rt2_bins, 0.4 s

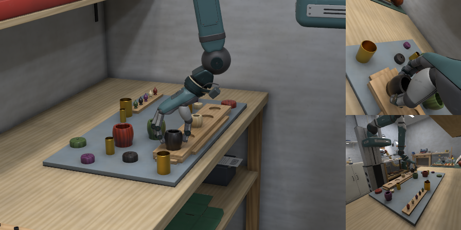R 452 169 66, 0 0 -100, 93 36 0, 43, tips 14 17 125, 24 75 125, 6 76 125. Base. Camera -90 1494 623, 36 -88 -33, -93 -37 -2

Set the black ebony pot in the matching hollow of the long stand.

0 128 128 125 128 128 128 133 127 117 129 128 133 128 128 134 129 128 128 128
